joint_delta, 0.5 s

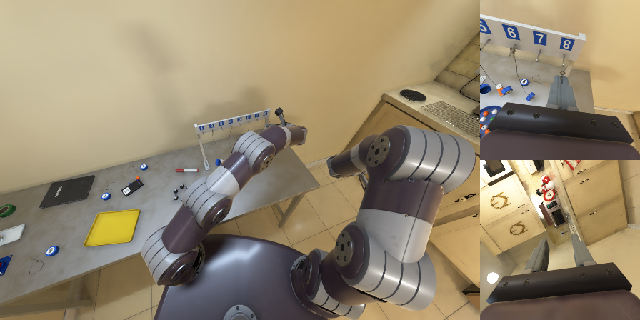R joints 13 7 31 112 64 -65 -103, 443 -461 333, 36 -91 -19, 14 25 -96, 46. L joints -37 56 4 59 108 -56 107, 662 -44 260, 76 42 -50, 48 -88 1, 2. Torso joints 763. Base. Head 9 51. Camera 18 9 783, 62 9 -78, 15 -99 0

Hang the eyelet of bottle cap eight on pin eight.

L507507497491501504492498 B500500500 E499500
